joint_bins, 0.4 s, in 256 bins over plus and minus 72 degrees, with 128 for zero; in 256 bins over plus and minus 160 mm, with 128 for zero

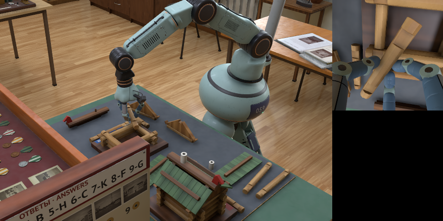R joints 104 54 71 9 64 7, -166 -585 110, 3 11 -99, -43 -89 -11, 18, tips 0 -21 147, 11 10 144, -11 10 144. Torso joints 272. Base. Camera 888 -1419 965, -61 60 -53, 69 72 2

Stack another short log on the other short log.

119 126 136 125 124 99 6 128 128 128 128 128 128 128 128 128 128 128 128 128
